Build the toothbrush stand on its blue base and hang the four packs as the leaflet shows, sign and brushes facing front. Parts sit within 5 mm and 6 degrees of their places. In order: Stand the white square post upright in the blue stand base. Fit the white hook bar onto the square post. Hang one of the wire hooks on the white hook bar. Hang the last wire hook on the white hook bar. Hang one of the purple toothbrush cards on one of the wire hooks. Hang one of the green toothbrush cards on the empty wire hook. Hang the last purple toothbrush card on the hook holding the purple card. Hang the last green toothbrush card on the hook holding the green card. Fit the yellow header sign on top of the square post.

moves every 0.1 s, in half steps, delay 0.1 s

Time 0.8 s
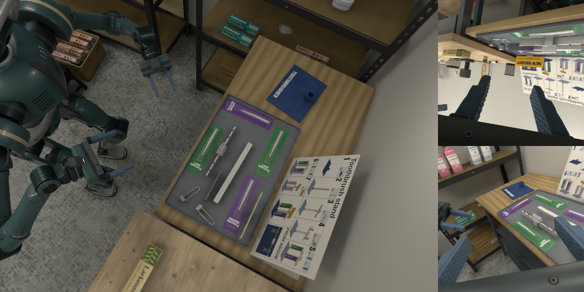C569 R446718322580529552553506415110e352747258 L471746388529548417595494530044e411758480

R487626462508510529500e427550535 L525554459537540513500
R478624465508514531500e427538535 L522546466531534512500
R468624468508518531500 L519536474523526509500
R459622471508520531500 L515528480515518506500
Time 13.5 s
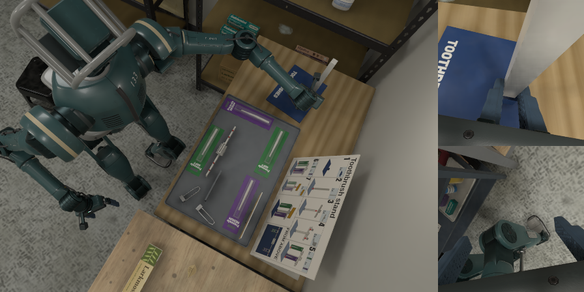C569 R402835295533594499412530463110e331757343 L619769414543570557580501440019e538719430

L498500502500500502515
hold
L500500500
hold
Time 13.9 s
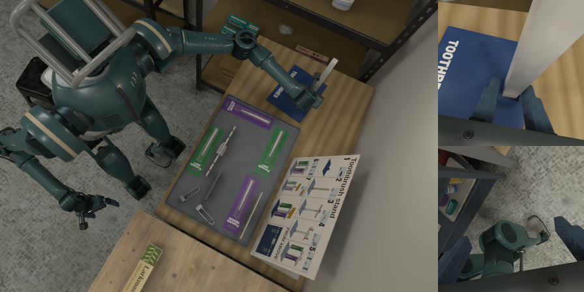C569 R402835295533594499412530463110e331757343 L618769414543570557580501440034e538719430

L499500496
L490494485500500498500
L478488467
L462482449
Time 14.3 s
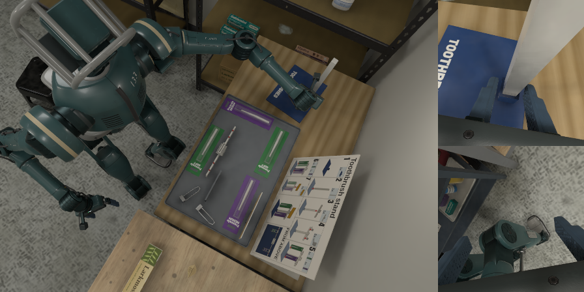C569 R402835295533594499412530463110e331757343 L617768412543570557580500440034e538719430

L450482433500502504537
L435486419501514524500
L422492412502526547500
L414496415503532559500
